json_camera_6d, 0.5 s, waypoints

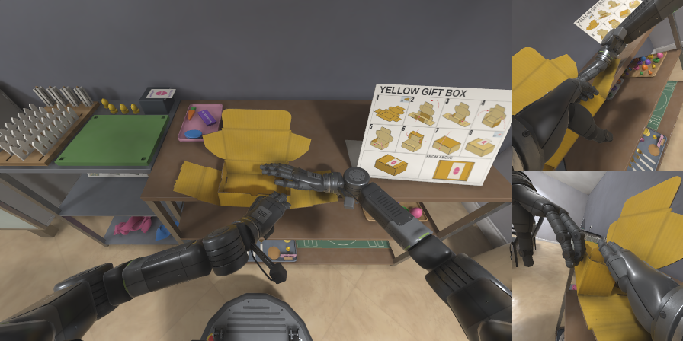R 78 78 655, -69 56 46, -69 -69 -21, 29, tips 55 104 74, 27 143 97, 4 153 102, -17 144 98, -40 122 85. L 57 138 573, 22 36 91, -55 81 -18, 85, tips 15 3 124, 21 -97 126, 4 -96 126, -13 -97 122, -27 -93 108. Base. Head 0 49. Camera 1395, 0 -64 -77
{"right": {"position": [0.078, 0.078, 0.655], "rotation": [-0.201, 0.463, -0.863, -0.692, -0.690, -0.209], "gripper": 0.029, "thumb": [0.055, 0.104, 0.074], "index": [0.027, 0.143, 0.097], "middle": [0.004, 0.153, 0.102], "ring": [-0.017, 0.144, 0.098], "little": [-0.040, 0.122, 0.085]}, "left": {"position": [0.057, 0.138, 0.573], "rotation": [0.802, 0.462, -0.379, -0.554, 0.811, -0.185], "gripper": 0.085, "thumb": [0.015, 0.003, 0.124], "index": [0.021, -0.097, 0.126], "middle": [0.004, -0.096, 0.126], "ring": [-0.013, -0.097, 0.122], "little": [-0.027, -0.093, 0.108]}, "base": [0.000, 0.000, 0.000], "head": [0.006, 0.854]}

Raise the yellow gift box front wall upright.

{"right": {"position": [0.078, 0.087, 0.671], "rotation": [-0.211, 0.511, -0.833, -0.710, -0.666, -0.229], "gripper": 0.029, "thumb": [0.055, 0.104, 0.074], "index": [0.027, 0.143, 0.097], "middle": [0.004, 0.153, 0.102], "ring": [-0.017, 0.144, 0.098], "little": [-0.044, 0.117, 0.090]}, "left": {"position": [0.057, 0.138, 0.574], "rotation": [0.802, 0.462, -0.379, -0.555, 0.810, -0.186], "gripper": 0.084, "thumb": [0.015, 0.003, 0.124], "index": [0.021, -0.096, 0.126], "middle": [0.004, -0.096, 0.125], "ring": [-0.012, -0.098, 0.122], "little": [-0.029, -0.103, 0.104]}, "base": [0.000, 0.000, 0.000], "head": [0.004, 0.852]}
